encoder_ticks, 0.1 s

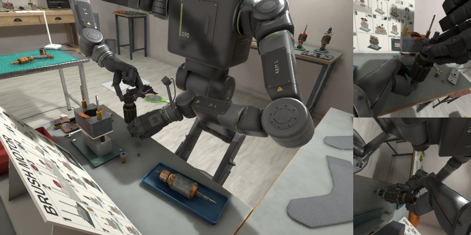R joints 108 46 -135 120 -16 29 25, 322 -55 980, 35 59 -73, -83 55 4, 24, tips 15 27 124, 25 66 125, 7 66 125, -10 43 56, -22 42 51. L joints 49 37 -103 122 -18 -52 139, 320 -39 865, 4 -74 -67, -100 -3 -3, 2, tips 15 -35 124, 16 -60 125, 7 -44 70, -9 -40 62, -21 -40 56. Torso joints 358. Base. Camera 694 490 1303, -64 -56 -52, -69 72 6
3273,2570,518,3410,1870,2375,2332,24,15,27,124,25,66,125,7,66,125,-10,43,56,-22,42,51,2606,2472,877,3436,1841,1458,3632,2,15,-35,124,16,-60,125,7,-44,70,-9,-40,62,-21,-40,56,358,0,0,2048

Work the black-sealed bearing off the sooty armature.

3273,2569,518,3409,1871,2375,2332,9,15,53,114,23,54,121,6,53,119,-11,43,55,-21,42,51,2605,2472,877,3436,1841,1458,3632,1,15,-35,124,16,-59,125,7,-44,70,-10,-40,62,-21,-40,56,358,0,0,2048
